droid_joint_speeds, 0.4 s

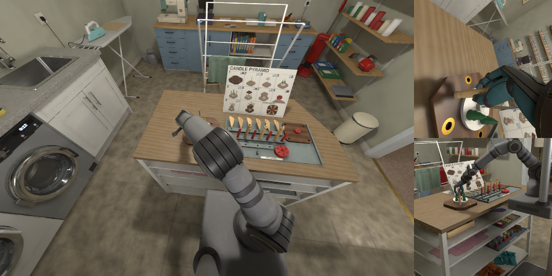R joints -63 39 -27 93 -15 19 25, 500 322 109, 13 -22 -97, 87 50 1, 11, tips 14 26 105, 20 50 105, 5 49 106. Torso joints 587. Base. Camera 12 168 709, 58 6 -81, 11 -99 0

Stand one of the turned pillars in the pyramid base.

[0.00, 0.03, 0.00, 0.00, 0.00, -0.02, 0.02, 1.00, 0.000, 0.000, 0.000, 0.000, 0.000, 0.000, 0.000, 0.000, 0.000, 0.000, 0.000, 0.000, 0.000]
